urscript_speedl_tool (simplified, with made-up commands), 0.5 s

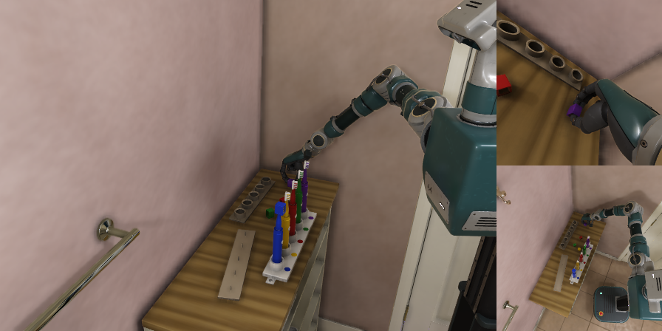R 175 815 1445, 0 100 0, -89 0 46, 18, tips 16 30 124, 23 63 125, 7 62 125, -10 40 63, -21 39 57. Base. Camera 1703, 0 46 89, 100 -1 0

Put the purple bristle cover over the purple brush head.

speedl(in_tool([0.058, -0.033, -0.140, 0.01, 0.01, -0.05]), a=5)
rq_move(247)
set_thumb([0.000, 0.000, 0.000])
set_index([0.000, -0.002, 0.000])
set_middle([-0.001, -0.003, -0.001])
set_ring([-0.001, 0.001, -0.008])
set_little([-0.001, 0.000, -0.004])
set_base([0.000, 0.000, 0.000])
